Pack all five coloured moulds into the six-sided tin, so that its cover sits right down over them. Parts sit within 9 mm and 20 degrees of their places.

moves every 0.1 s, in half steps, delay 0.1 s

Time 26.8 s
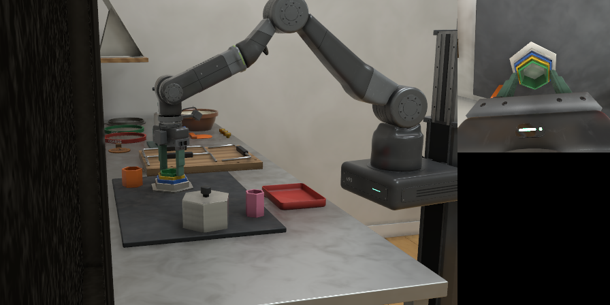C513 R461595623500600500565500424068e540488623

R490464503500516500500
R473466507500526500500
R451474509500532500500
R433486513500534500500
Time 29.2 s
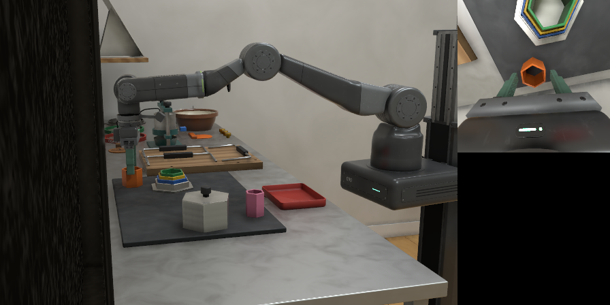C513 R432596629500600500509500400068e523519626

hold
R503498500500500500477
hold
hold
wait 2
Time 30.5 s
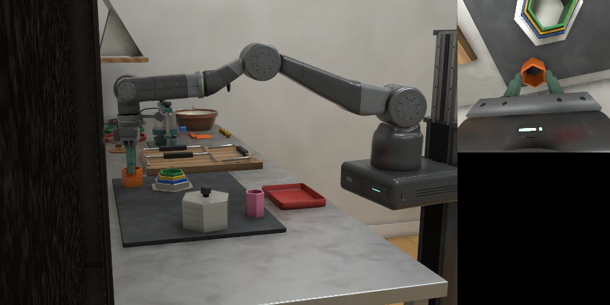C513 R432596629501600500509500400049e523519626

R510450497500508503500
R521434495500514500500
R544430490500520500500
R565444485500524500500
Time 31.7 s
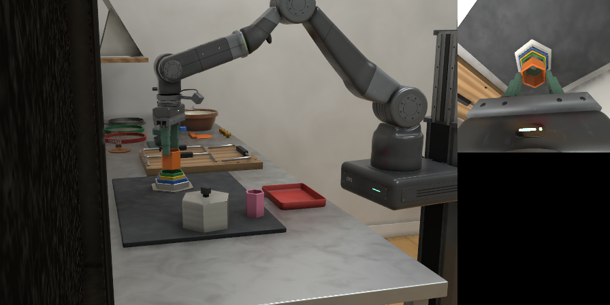C513 R461582622500600500468500405049e544482624

hold
hold
R503504500
R501512498500502500500
R501522498
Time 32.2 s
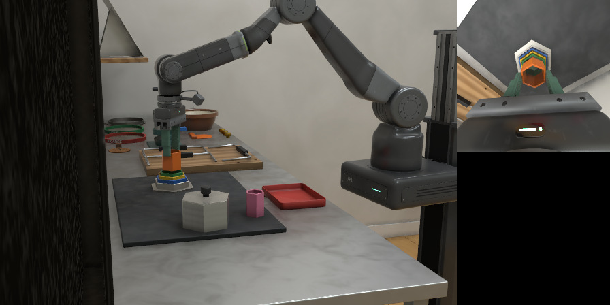C513 R461583622500600500468500405049e544482624

R500530500
R502536501
R502538501
R503532500
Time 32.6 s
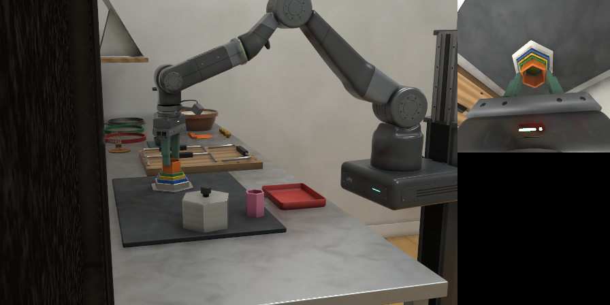C513 R461590622500600500467500406049e542484624

R503522500
R503510500
R503506500
hold
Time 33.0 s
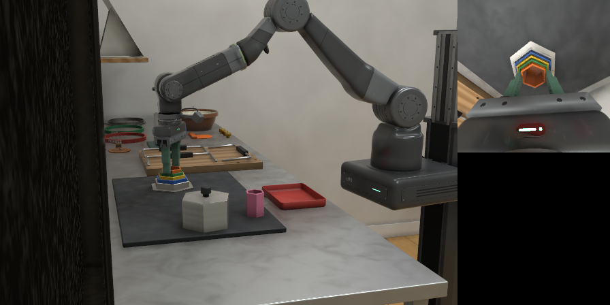C513 R461594622500600500467500406049e540487623

hold
R503500500500500500510
R503500500500500500509
hold
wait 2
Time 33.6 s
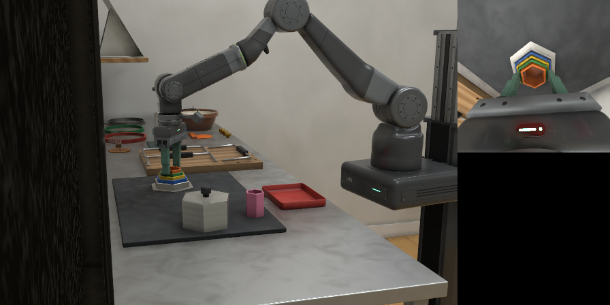C513 R461594622500600500467500406059e540487623

R501488498
R502476497
R512466487
R527464473500502500500
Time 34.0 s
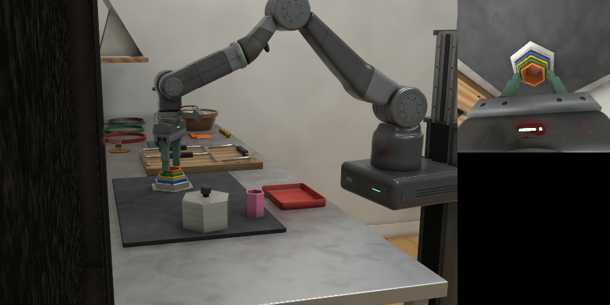C513 R461592622500600500467500406058e541486623

R546472450
R562480431500502500500
R571488423500502500500
R574492422500502500500
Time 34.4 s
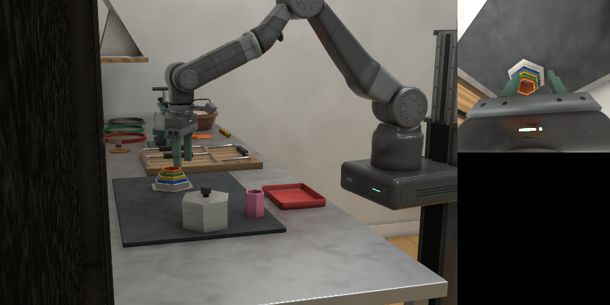C513 R472586610500600500466500406058e548479619

R575496421500504500500
R575496421
R572498421
R572498421498502499500
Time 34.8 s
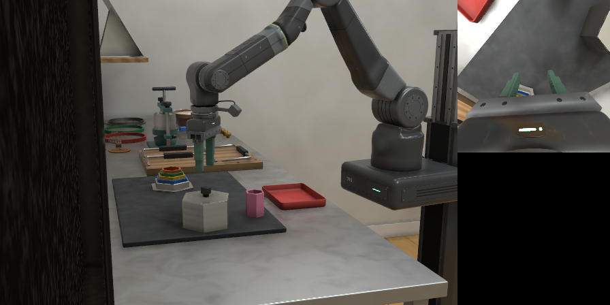C513 R487586593500600500464500407058e559472611

R572500421498504499500
R574502422
R574502422500502500500
R571502426500502500500
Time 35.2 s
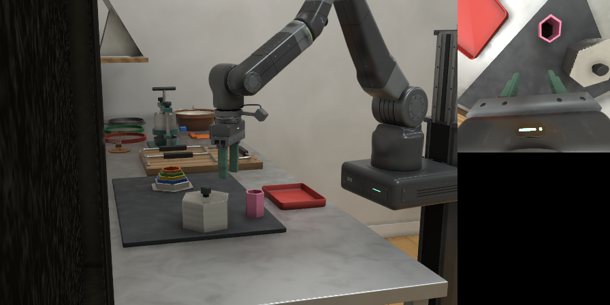C513 R503586576500600500462500407058e568468603

R561504436
R549508449498502499500
R532508466
R519508481500502500500
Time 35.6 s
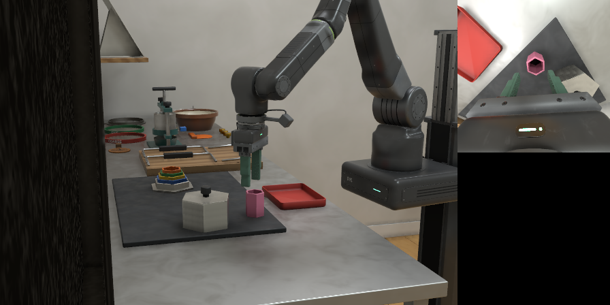C513 R515588563500600500461500408058e575467597

hold
hold
hold
R502498501
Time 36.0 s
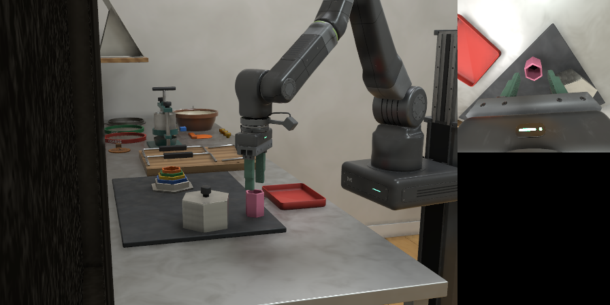C513 R516589561500600500460500408058e576467595

hold
R500498503
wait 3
R502510501
R502522501
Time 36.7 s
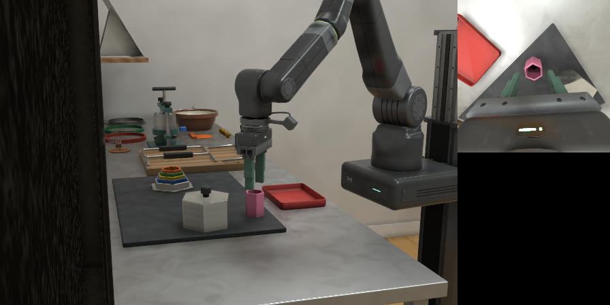C513 R516588561500600500460500408058e576467595

R502524501
R502518501
R502510501
hold
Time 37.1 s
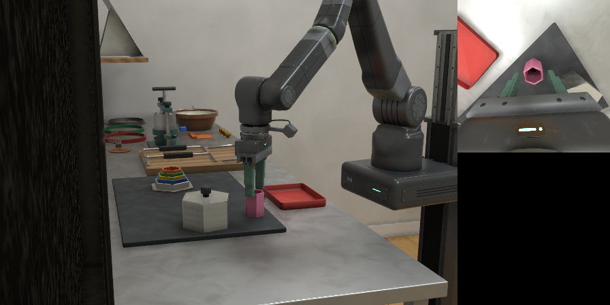C513 R516593561500600500460500408058e574469593

hold
hold
R500498503500500500477
hold
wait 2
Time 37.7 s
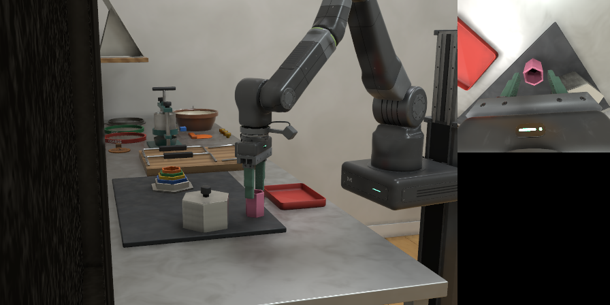C513 R516594561500600500460500408048e574470593

hold
hold
R502498501500500500495
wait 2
R499490504
R494480508
R480472525
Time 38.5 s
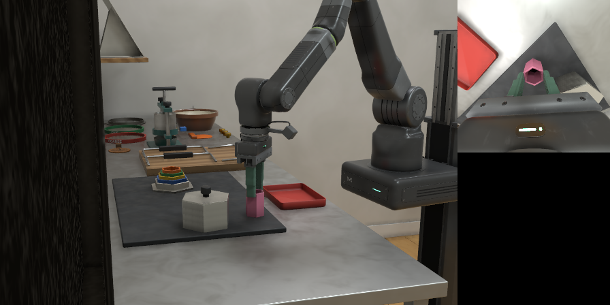C513 R516593561500600501460501408039e574469593

R462470546
R446470564498498499500
R437472573500496500500
R433474575
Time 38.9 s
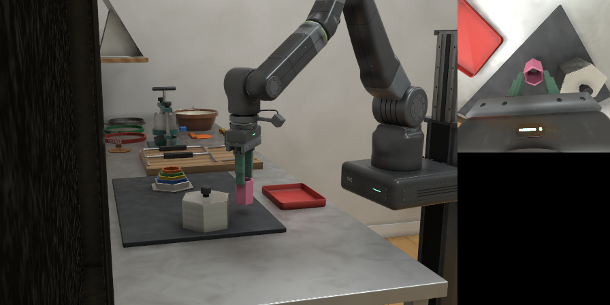C513 R508587570500600500461500408039e572468599

R434476578500498500500
R434478578500496500500
R434478578
R432478577502498501500
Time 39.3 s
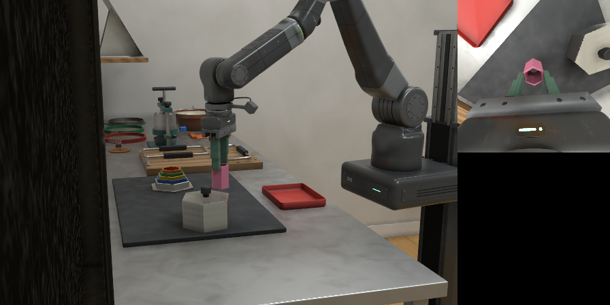C513 R494582586501600500463500407039e565468608

R432480577500498503500
R433482575499496502500
R435482576500496500500
R435484576
